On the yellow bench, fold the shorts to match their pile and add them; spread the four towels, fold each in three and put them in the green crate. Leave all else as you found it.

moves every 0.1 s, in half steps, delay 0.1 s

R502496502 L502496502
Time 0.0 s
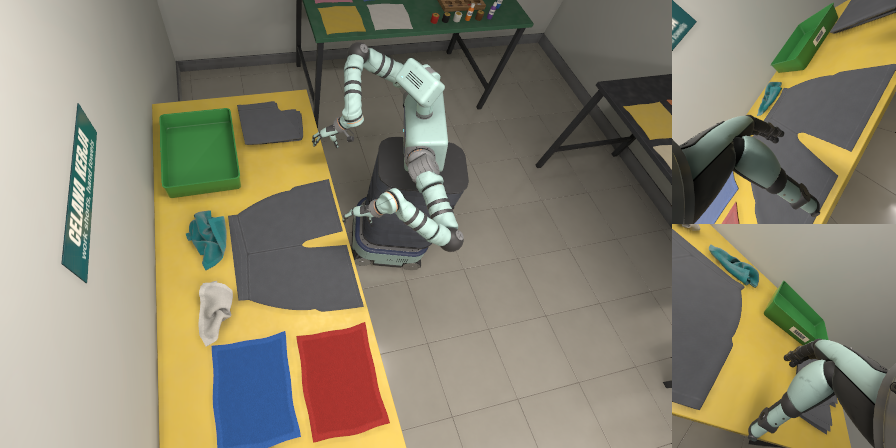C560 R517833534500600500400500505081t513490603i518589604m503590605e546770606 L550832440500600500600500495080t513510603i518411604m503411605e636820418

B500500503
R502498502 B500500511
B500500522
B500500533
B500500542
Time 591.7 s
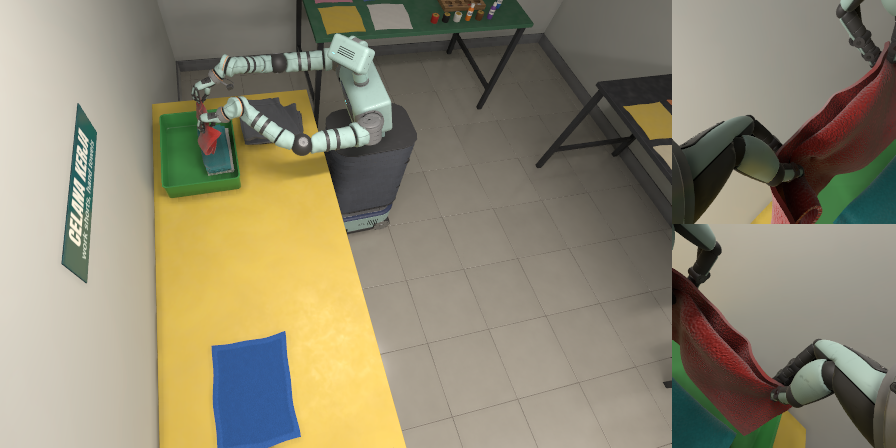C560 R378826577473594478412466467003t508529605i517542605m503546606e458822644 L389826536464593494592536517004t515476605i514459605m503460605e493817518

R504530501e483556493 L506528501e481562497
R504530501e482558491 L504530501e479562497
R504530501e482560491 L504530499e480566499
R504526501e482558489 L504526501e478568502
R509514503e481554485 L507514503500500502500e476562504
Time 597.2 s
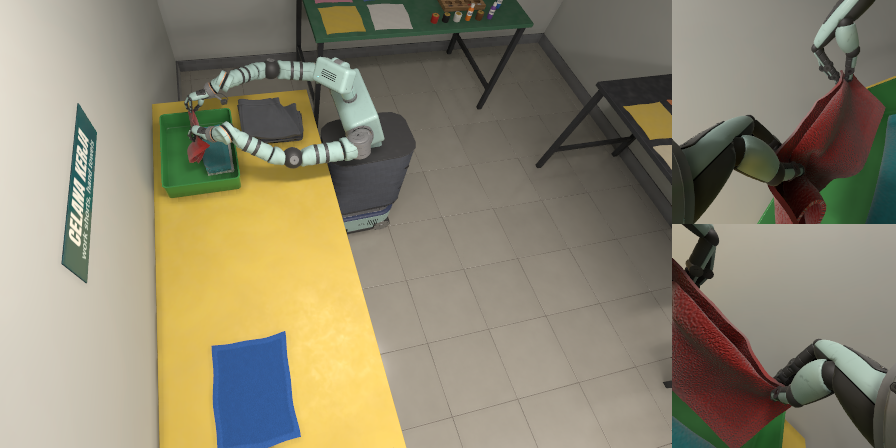C560 R366839576459589479416455471003t508529605i517542605m503546606e449833647 L377839535456589512586545477003t516476605i514459605m503460604e483839519

R496524501 L498524498
R502524502500500500500 L504524499
R511520504502500498500 L515520504498502498500
R521512505501500496500e500504510 L523514504
R527506506501500496500 L529506505499500496500
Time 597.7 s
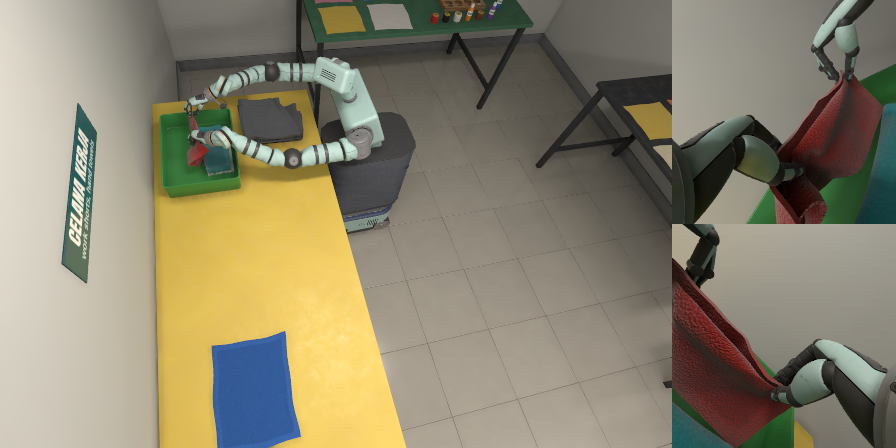C560 R365846576460589479416455471003t508529605i517542605m503546606e449836648 L376846535457590511586545476003t516476605i514459605m503460604e483842519

R530502507501500496500 L532502509499500494500
R530502509501500494500 L532502509499500494500
R532502509503500493500 L532502507499500494500
R530502507503500493500 L532504507499500494500
R530504507501500494500 L532504509499500492500
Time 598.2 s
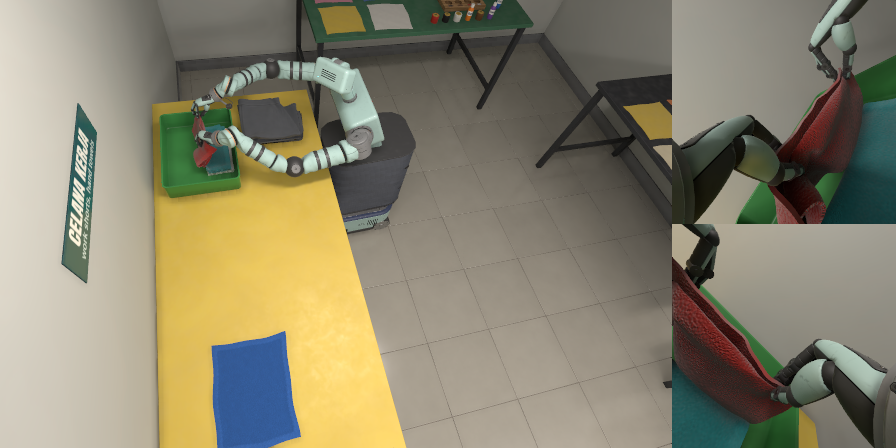C560 R372848578464591480413460470003t508529605i517542605m503546606e449837654 L383849537461592510588540476003t516476605i514459605m503460604e486849514

R530506507501500494500 L530506507499500492500
R528508508503500493500 L528508508497502494500
R528512508503500493500 L528512508497502494500
R525514506501500494500 L525512506499500494500
R523514506503500493500 L523514506499500492500
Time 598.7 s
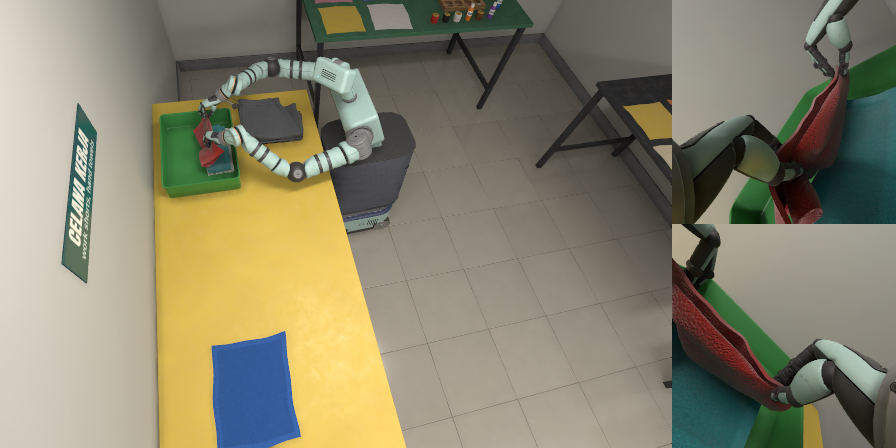C560 R380852580470594482411465470003t508529605i517542605m503546606e449838659 L391852539466594508590535475003t516476605i514459605m503461604e488853510

R523516506503500491500 L523516506499500492500
R521518505503500491500 L523516504499500492500
R521518505503500493500 L521518505499500492500
R519520505503500493500 L519520505497500492500
R517522505503500491500 L517522505497500492500
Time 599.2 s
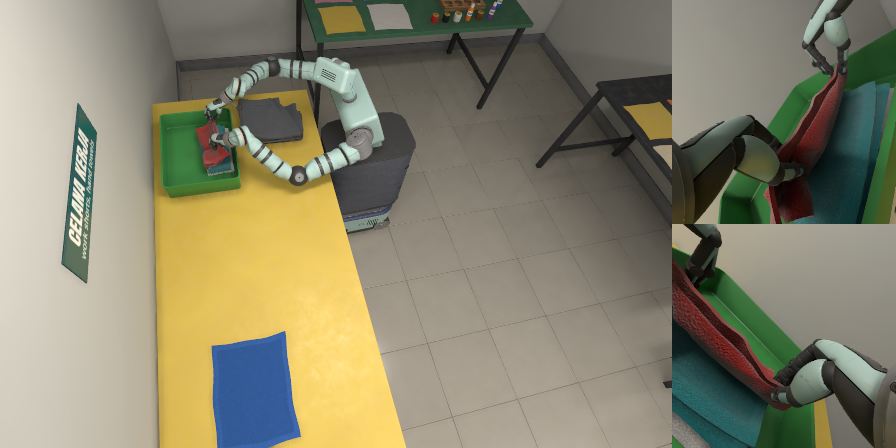C560 R385857581476596484409472469003t508529605i517542605m503546606e449840661 L396857540473596507593528475003t516476606i514459605m503461604e490857508

R515522504503500491500 L515522504499500492500
R513520504501500494500 L513520504499500494500
R511516502501500496500 L511518504499502494500
R509512503 L509512503
R506504501 L506504501500500498500
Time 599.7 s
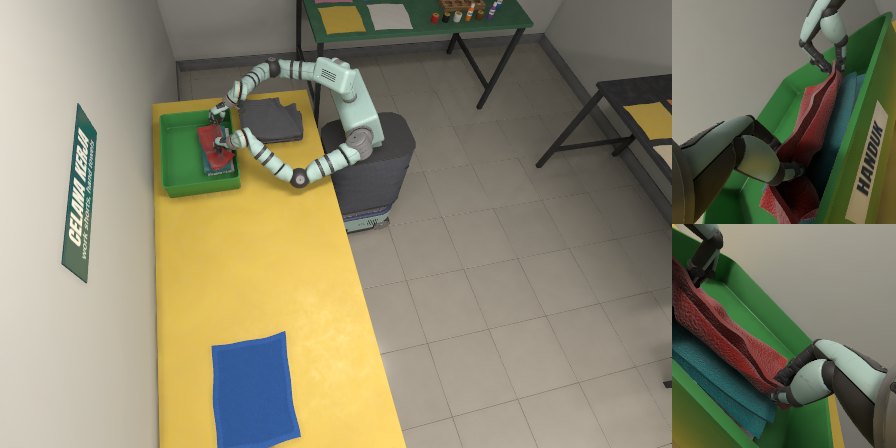C560 R389864582482597486408479468003t508528605i517541605m503546606e449843663 L400864541479598505594521474003t516476606i514459605m503461604e491859508

hold
hold
hold
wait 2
R500496500 L502496500
hold
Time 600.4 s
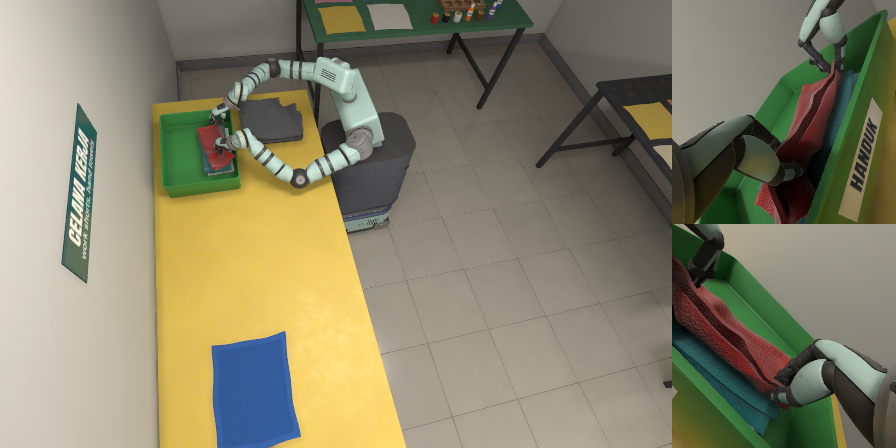C560 R389865582482597486408479468003t508528605i517541605m503546606e449843663 L400865541480598505594521474003t516476606i514459605m503461604e492860508

hold
hold
R502492502 L500490500500500502500
R502488500 L498484498501500506500
R500484500498500502500 L493478497503500508500
R498482498499500504500 L491474497503500508500
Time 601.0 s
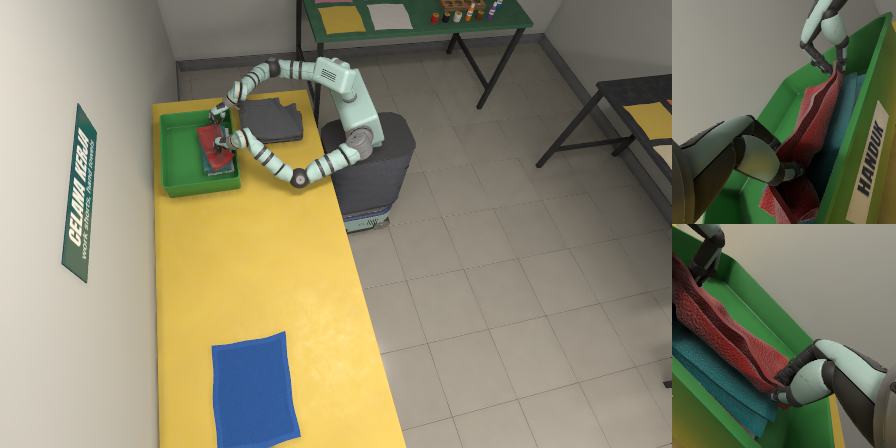C560 R389864582482597486408479468003t508528605i517541605m503546606e449843662 L399863541477597506594523474003t516476606i514459605m503461604e491860508

R498482498499500504500 L489472498501500508500
R498482498499500504500 L489472498501500508500
R498484500 L489472498501500508500
R498486500501500504500 L488472498503500508500
R496486499499500504500e499492494 L488474500503500508500
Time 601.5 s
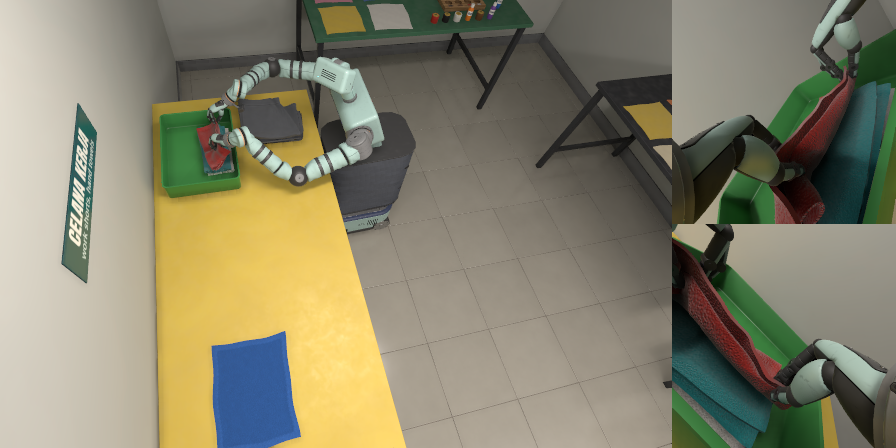C560 R387860582479597485408475469003t508528605i517541605m503546606e449841662 L395856540471595508592530475003t516476606i514459605m503461604e490857508

R496486499499500504500 L488474498501498508500
R496486499499500504500 L486474498501500508500
R496488499499500504500 L484476499501500508500
R494486499 L481478497501500508500
R494484499499500504500 L481482497501500508500
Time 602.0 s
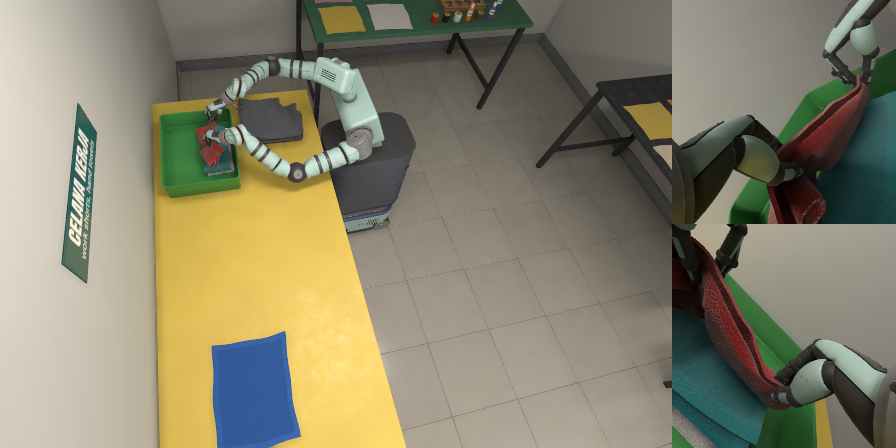C560 R385857581475596484409471469003t508528605i517542605m503546606e449840661 L390850540464593509590537476003t516476605i514459605m503461604e488853511

R494484499 L479484497501500506500
R494484499499500504500 L479488497501500506500
L488500498
L495512497
R506498499500500498500 L500522498500500500500
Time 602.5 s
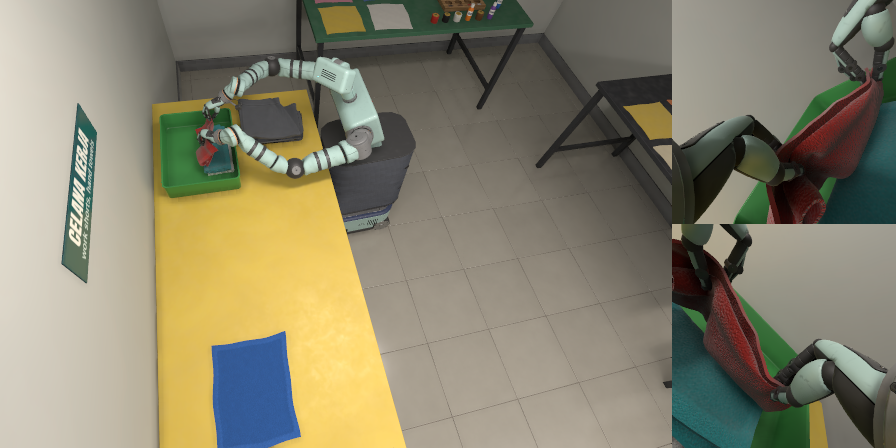C560 R383854581473595483410469469003t508529605i517542605m503546606e449839660 L384849539460591510588541476003t516476605i514459605m503460604e486850514

R508502501501500496500 L504524499499500496500
R511506502501500496500 L511522502499500494500
R513510504501500496500 L517520503499500492500
R515514504501500494500 L520518501496500490500
R515514504503500493500 L523516502496500490500
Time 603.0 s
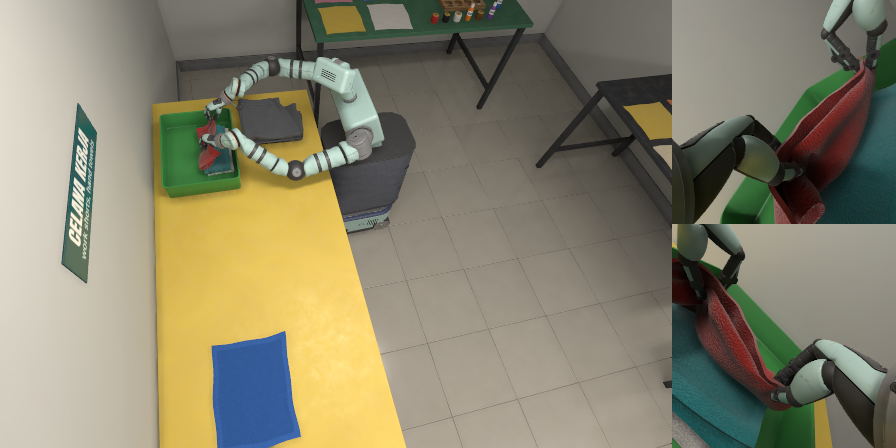C560 R385857581476596484409472469003t508528605i517542605m503546606e449839661 L386856539465593509590536476003t516476605i514459605m503460604e487853513

R515514504503500495500 L523518502498500488500
R515516504501500496500 L521518503498500488500
R513518506501500494500 L519518503496500489500
R513518504501500494500 L519518503496500489500
R511514502501500496500 L515514504496500490500
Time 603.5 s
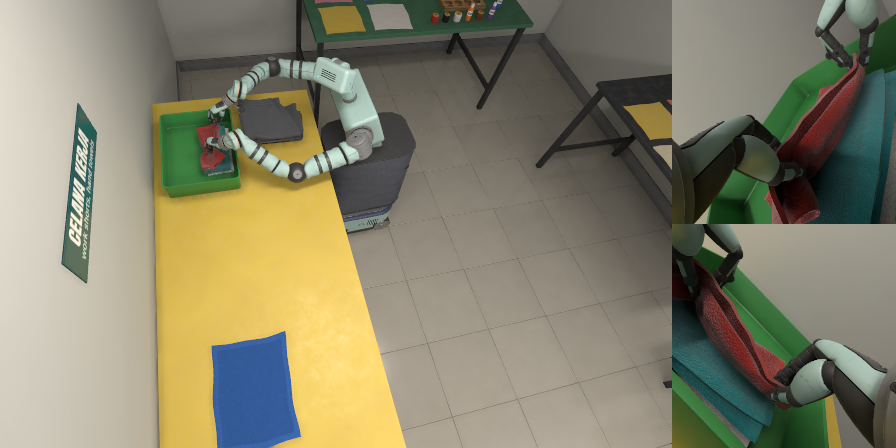C560 R388863582482597486408478468003t508528605i517541605m503546606e449841662 L391862539475597506593526475003t516476606i514459605m503461604e488856512

R506510501 L511510502499500492500
R504504501
R504500499
hold
hold
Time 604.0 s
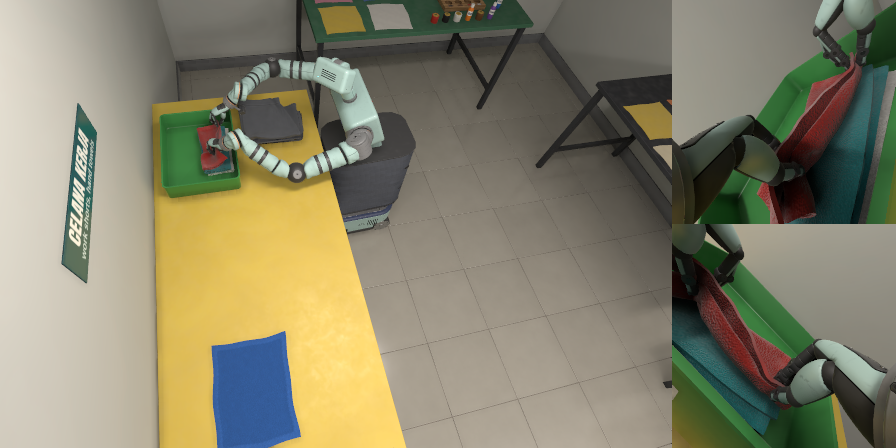C560 R389865582483598486408479468003t508528605i517541605m503546606e449842663 L392865540480598506594521475003t516476606i514459605m503461604e488856512

R502496502
hold
Rt505510497i501499499m500500499 L504496501500498500500t498488497i502504499m500495501
Rt504495499i501514501m500513500 L506496501t497503499i502489502m500481502
R504496501502502500500t504484499i501523501m500520499 L508496501500496498500t496513499i502477501m500474501
R504494501502502498500t504482499i500525499 L510496500500494498500t496515499i502474500
Rm500513499 L512494500500494498500t498513499i502478498m500486499
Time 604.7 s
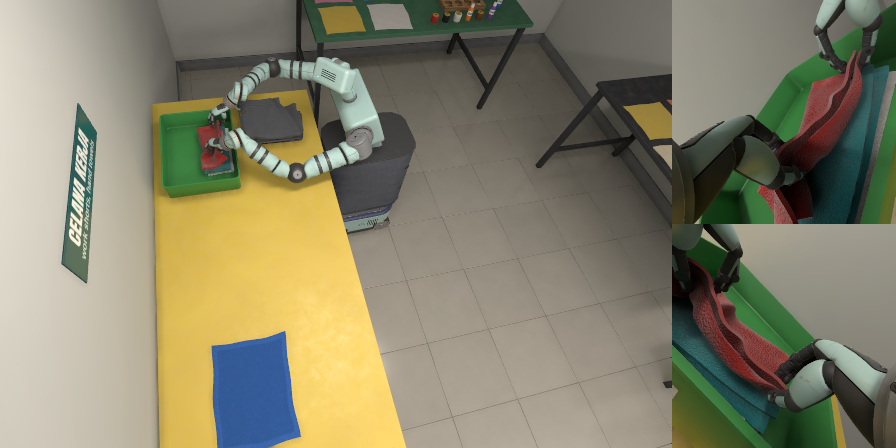C560 R389865582483598487407480469025t512521605i518556607m503559605e449842663 L393865540480598505595520477026t514482605i516446607m503441606e488856512

R504494501t500493500i500508499m500506500 L512494500498492498500t499505499i501489498
R506492501502500500500t500498500i500502500 L512494500498492498500t500501500
L510494500500494498500
R504494499502500498500 L508494501502494498500
R504494499 L510494500500494498500
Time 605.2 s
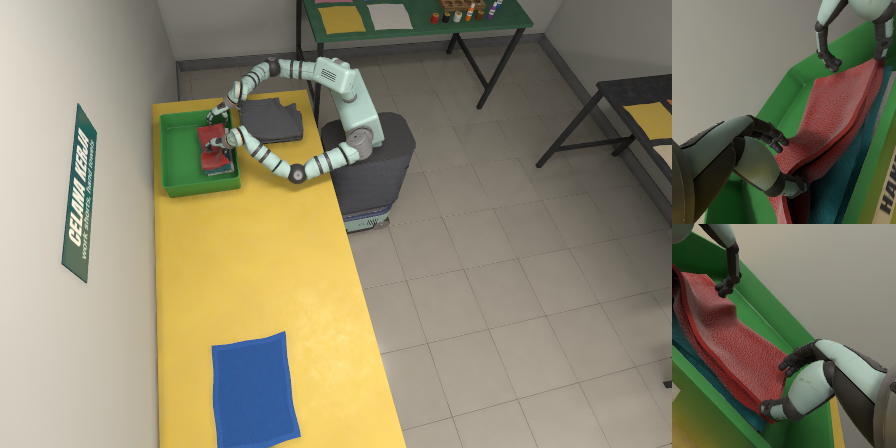C560 R390864583484598488407481468045t513511604i518568605m503568605e449842662 L396864540482598503597518484046t512490604i518431605m503432605e489857511

R504494501500502500500 L510492500500494498500
R504492501502502500500 L510492500500494498500
R504492501 L511494502500494498500
R506494501502502498500 L511494502500492500500
R506494501 L512494500500492498500
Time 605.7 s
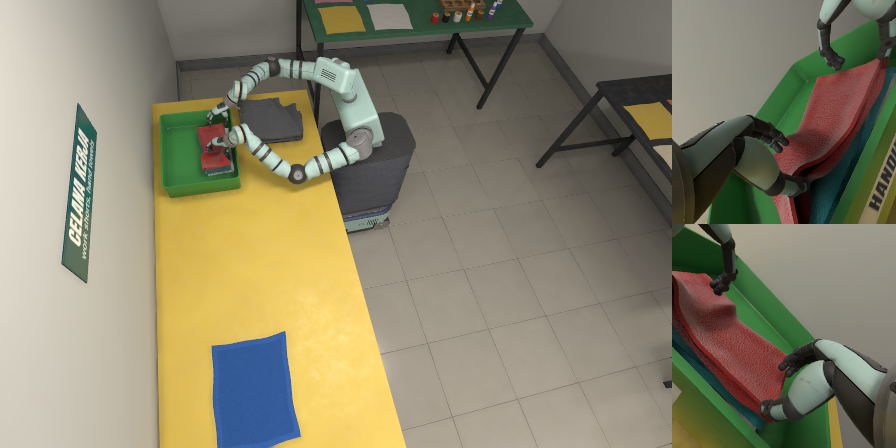C560 R390863583486598490406483469045t513511604i518568606m503568605e449841662 L398863540483599502598517490046t512490605i518431605m503432605e489856511

R504492501 L512492500500494498500
L511492502500496500500
R504494501 L506494501500496500500
L504496501
L504496501
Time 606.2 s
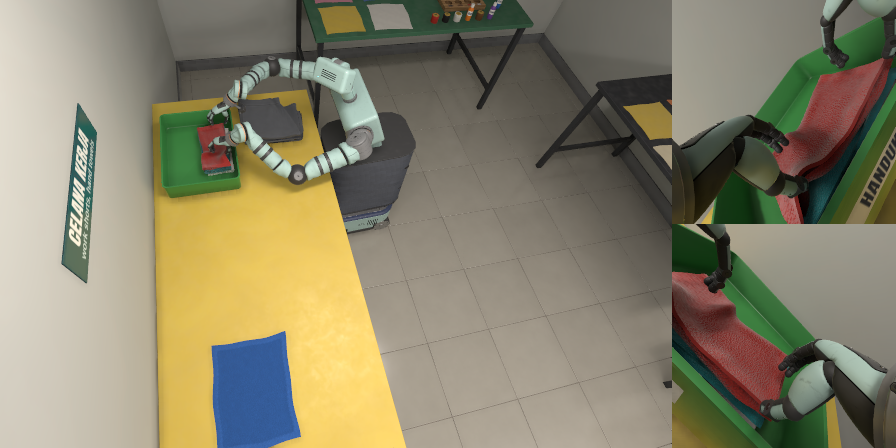C560 R391863583486599490406484470045t513511604i518568606m503568605e449840661 L399862540484599501599516495046t512490605i518431605m503432605e489857510

hold
hold
R504488499502502498500 L506488499500496498500e496486503
R504478499503502495500 L508478499499492494500e493478505
R506466499505502493500 L510466498501488492500e490472510
R504458499505502493500 L512458498501484492500
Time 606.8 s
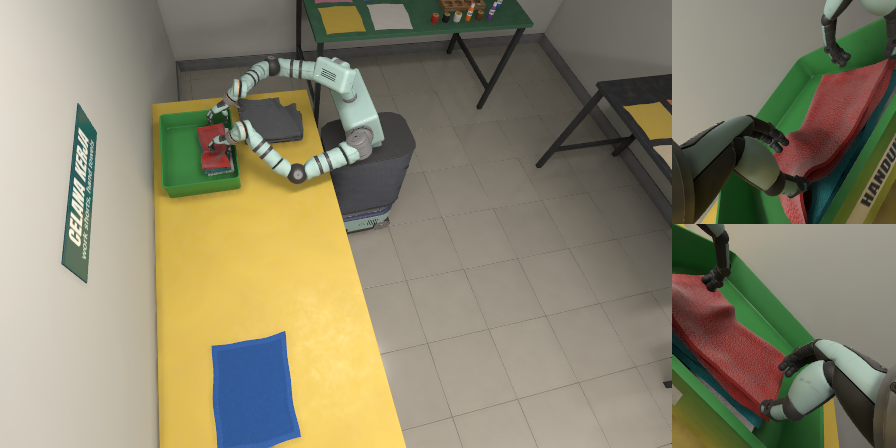C560 R391860583488599491406486470045t513511604i518568606m503568605e449838660 L400860539486599500599514498046t512490605i518431605m503432605e489854510

R502454500505504493500 L511456494499484494500
R502454500505504495500 L511456494501484494500
R502456502506504497500 L511456492501484494500
R500458502506504497500 L509456490499486496500
R500466502504502497500 L509464492499490496500
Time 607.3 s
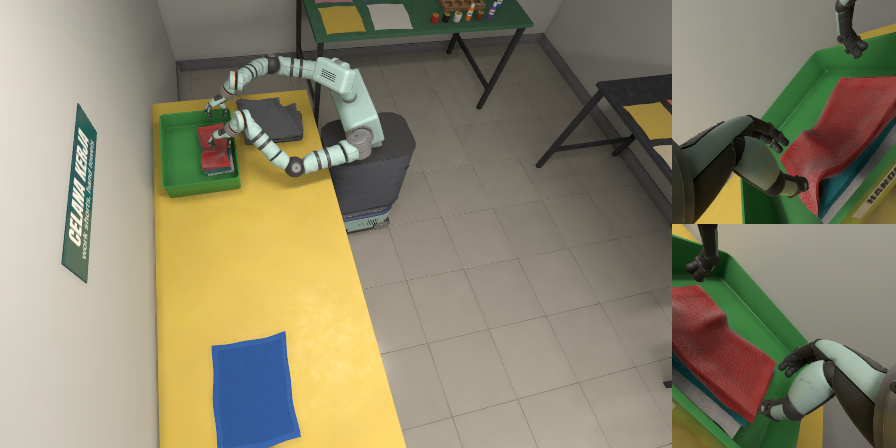C560 R391849583494600497404493473045t513511604i518568606m503568605e449830655 L403849538493600499599507513046t512490605i518431605m503432605e486845513

R502474502502502498500 L507474495500492498500
R502484502
L504494499500500500500
hold
hold
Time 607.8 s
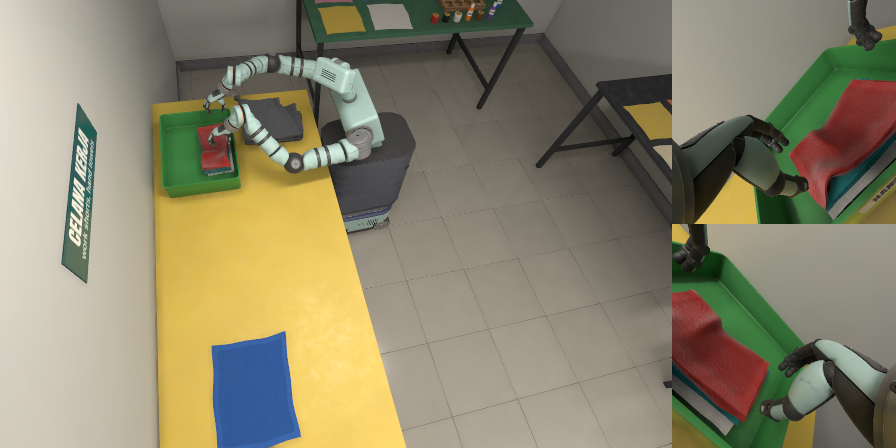C560 R391844583496600499403495475045t513511604i518568606m503568605e449827652 L403844537495600499598505519046t512490605i518431605m503432605e485841514

L498502500500498500500t500503500i500498501m500497501
L490508500t500508500i500492501m500491501
L484512499500498498500t500511500i500490500m500489500
L479516497500496498500
L477520498500494500500
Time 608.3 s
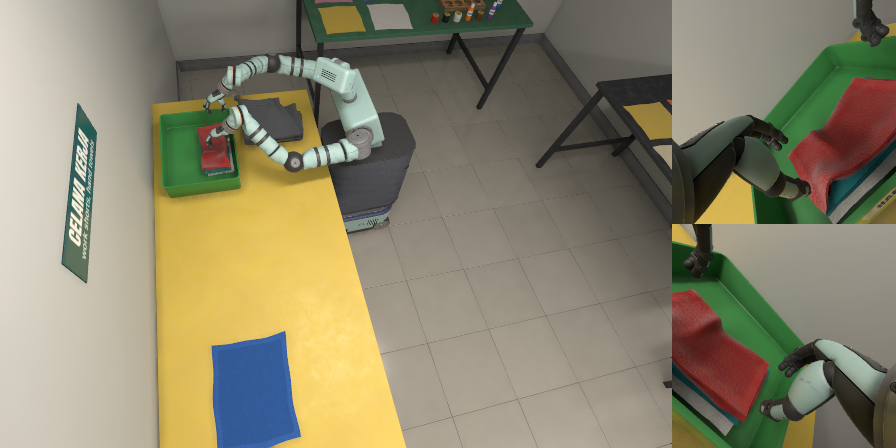C560 R391844583495600499403495475045t513511604i518568606m503568605e449827652 L401846536496600499598504520059t512496605i518424606m503424606e485841516

L479522497500494500500
L484524499500494498500
L488526498502494498500
L491528497
L495530495500500498500
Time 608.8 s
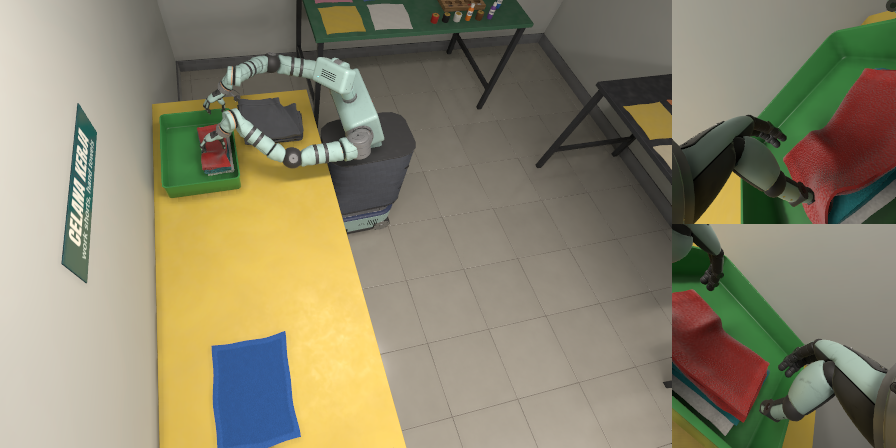C560 R391844583495600499403495475045t513511604i518568606m503568605e449827652 L395854535498600499597502526068t512501605i518421605m503420605e483840520

L499524496501500496500
L502516500
L504506499
hold
hold
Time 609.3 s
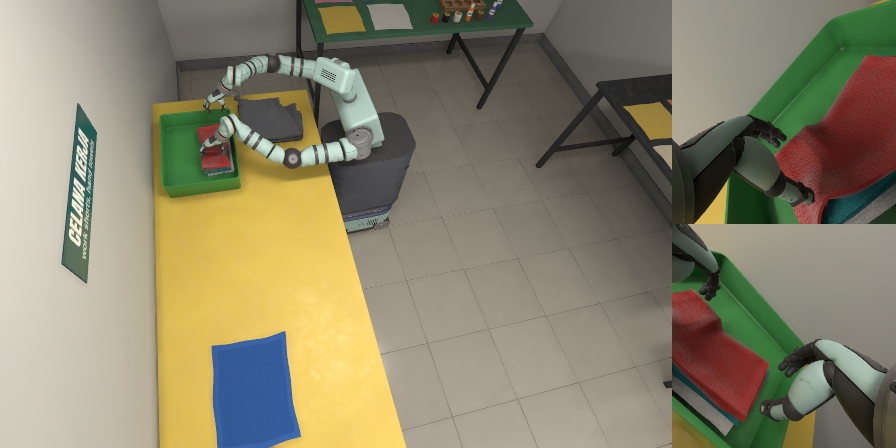C560 R391844583495600499403495475045t513511604i518568606m503568605e449827652 L393860534500600500597500526068t512502605i518421605m503420605e483843521

L504498501
hold
L504500499
L504502499
L506504497
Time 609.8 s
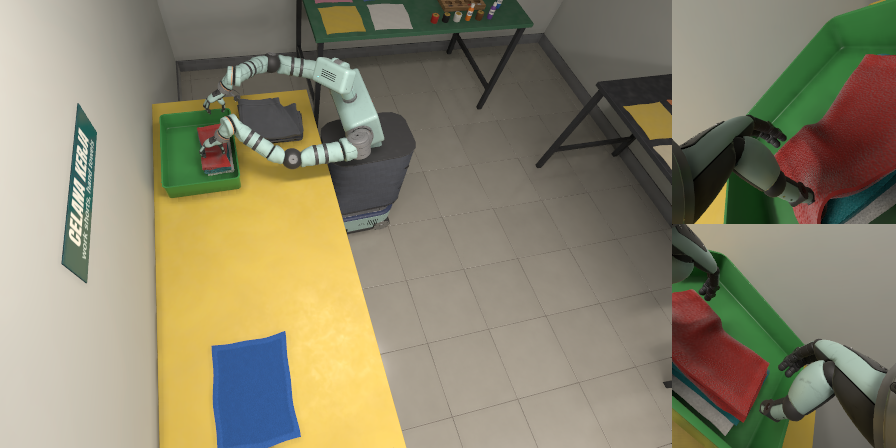C560 R391844583495600499403495475045t513511604i518568606m503568605e449827652 L393860534500600500597500526068t512502605i518421605m503420605e483843521

L506506497
L505508495
L505510495
L505508495
L505508495
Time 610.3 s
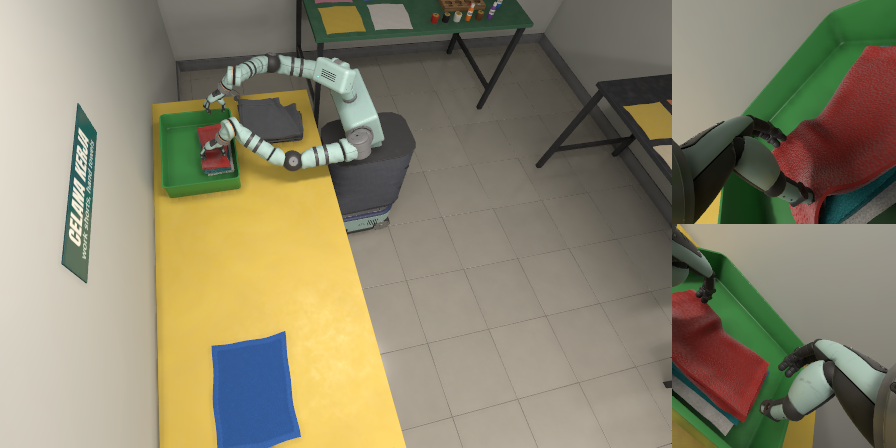C560 R391844583495600499403495475045t513511604i518568606m503568605e449827652 L394864533500600500597500526068t512502605i518421605m503420605e484845520

L505506495
L507506493
L507508491
L507508493
L507506493
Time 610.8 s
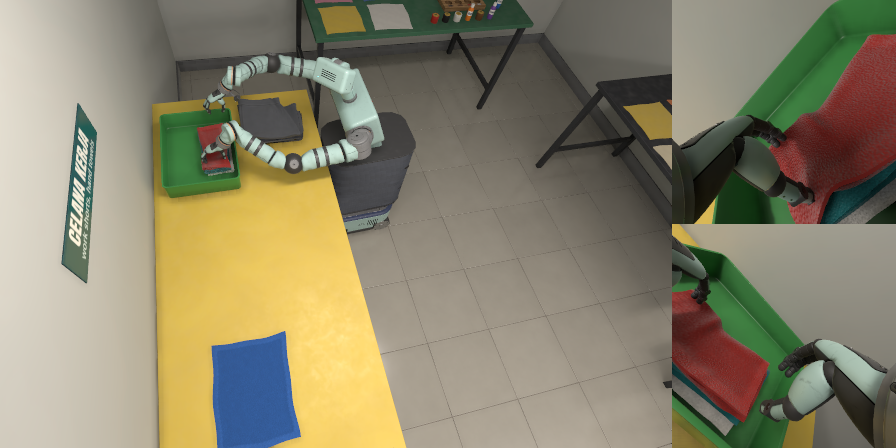C560 R391844583495600499403495475045t513511604i518568606m503568605e449827652 L394867531500600500597500526068t512502605i518421605m503420605e484847518

L507504493
L507504491
L505506491
L505504493
L505500495
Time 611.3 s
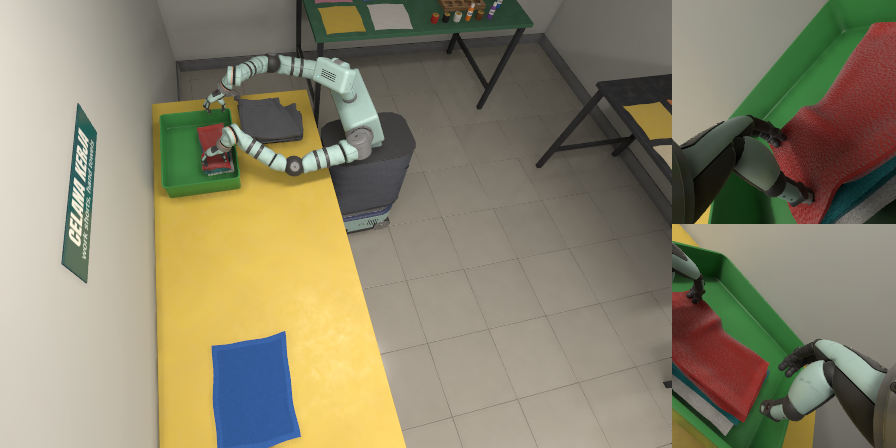C560 R391844583495600499403495475045t513511604i518568606m503568605e449827652 L395869529500600500597500526068t512502605i518421605m503420605e485849516

hold
hold
hold
L504498499502500498500
L506500497501500496500
L505500493501500494500
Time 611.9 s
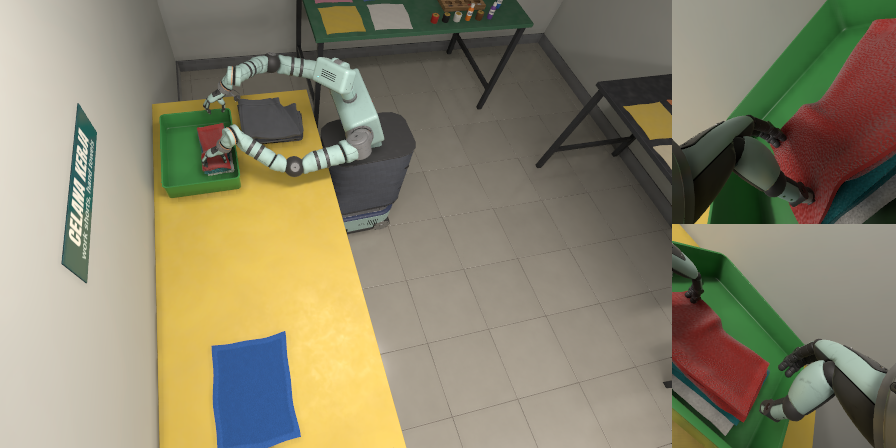C560 R391844583495600499403495475045t513511604i518568606m503568605e449827652 L395869528501600500597499526068t512502605i518421605m503420605e485849516

L507498491
L506498489502500498500
L506498489
L507496493500500498500
L505496495
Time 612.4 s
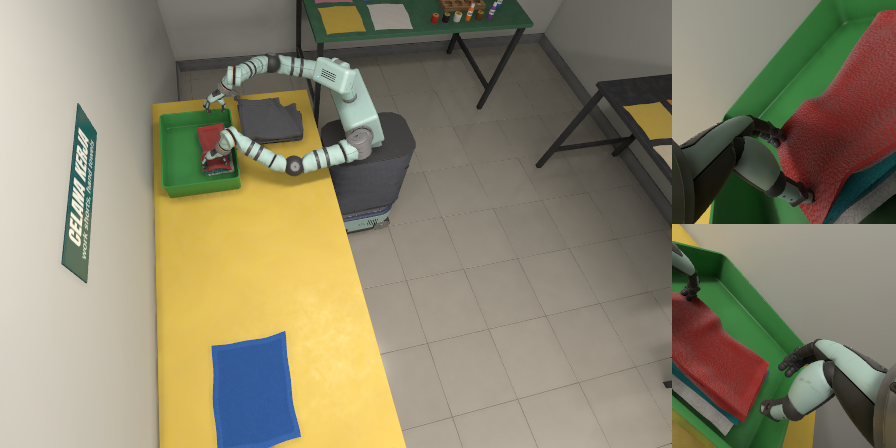C560 R391844583495600499403495475045t513511604i518568606m503568605e449827652 L395870526504600502597495526068t512502605i518421605m503420605e485848515

hold
hold
L506486499500500502500
L508472499499500504500
L508456499499500506500
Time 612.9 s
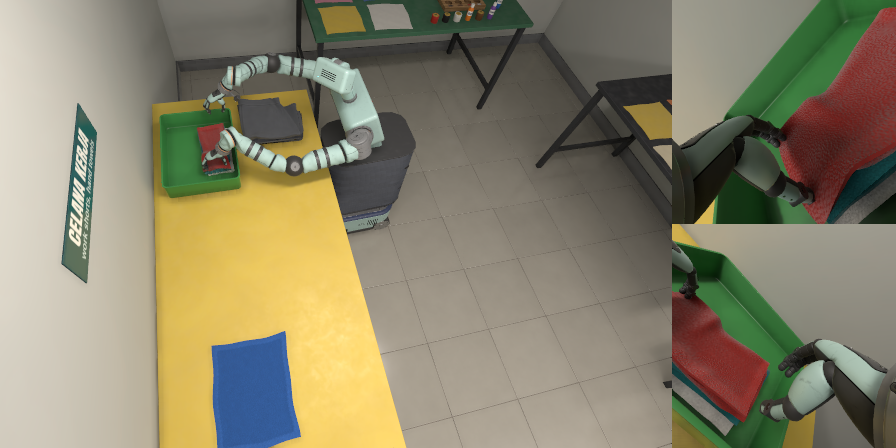C560 R391844583495600499403495475045t513511604i518568606m503568605e449827652 L396869525505600501597495526068t512502605i518420605m503420605e485848515

L510446500499500506500
L515444508499500506500
L520444513499500504500
L521446517499500504500
L521450519499500504500
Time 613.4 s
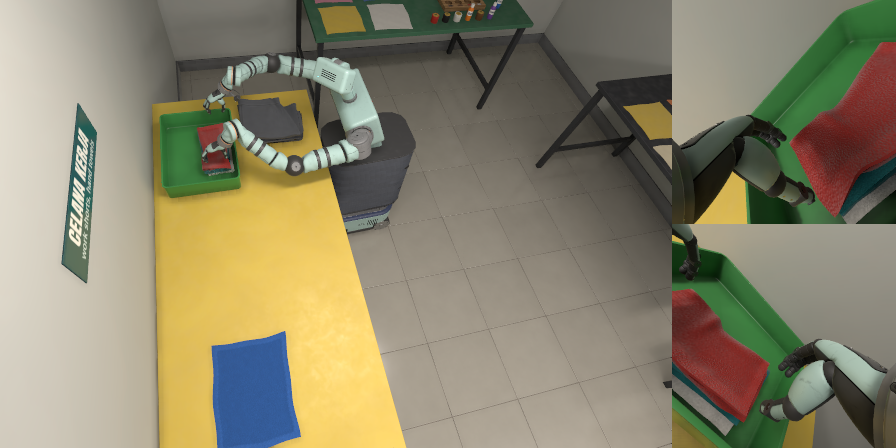C560 R391844583495600499403495475045t513511604i518568606m503568605e449827652 L398856526499600500597501526068t512502605i518420605m503420605e486844513

L519460517498500502500
L516470511498500502500
L509482507
hold
hold
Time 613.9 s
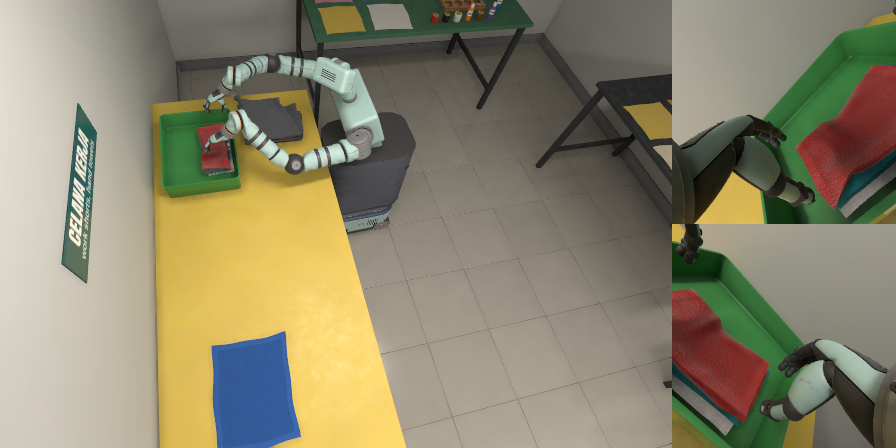C560 R391844583495600499403495475045t513511604i518568606m503568605e449827652 L402847529496600499597504526068t512502605i518420605m503420605e486842513

hold
R504494501 L504496501e502492500
R504482501e505490491 L506482501e503482504
R507464503500500502500e512478488 L508462501500500502500e507468515
R509448503e518466485 L509448503e512450524
